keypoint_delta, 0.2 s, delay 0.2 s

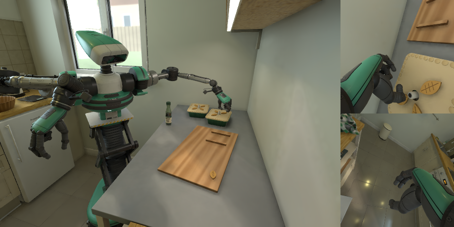R -373 311 476, 0 100 -1, -51 0 -86, 40, tips 15 20 124, 24 74 125, 6 74 125, -10 40 66, -22 39 59. L 399 444 1183, 22 97 12, -50 1 87, 22, tips 17 -21 107, 17 -73 108, 6 -43 74, -10 -40 66, -21 -39 60. Base. Camera 540, 0 36 93, 100 0 0

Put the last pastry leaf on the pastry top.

R500500500498500495502500503t500500500i500500500m500500500r500500500l500500500 L477499410472505490488503490t500500500i500500500m500500499r500500500l500500500 B500500500
